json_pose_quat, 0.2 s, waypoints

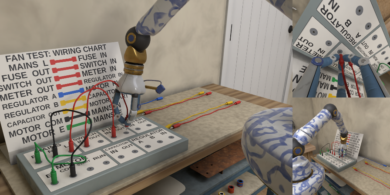R 560 194 95, -1 19 -98, -25 95 19, 7, tips 0 -13 146, 10 7 145, -8 5 144. Base. Camera -110 663 461, 73 -60 -34, -63 -77 0
{"arm": {"position": [0.560, 0.194, 0.095], "rotation": [0.009, -0.123, 0.988, 0.096], "gripper": 0.007, "thumb": [0.000, -0.013, 0.146], "index": [0.010, 0.007, 0.145], "middle": [-0.008, 0.005, 0.144]}, "base": [0.000, 0.000, 0.000]}

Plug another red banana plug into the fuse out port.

{"arm": {"position": [0.560, 0.195, 0.092], "rotation": [0.014, -0.124, 0.988, 0.087], "gripper": 0.000, "thumb": [0.000, 0.000, 0.139], "index": [-0.007, -0.004, 0.133], "middle": [0.008, -0.001, 0.134]}}
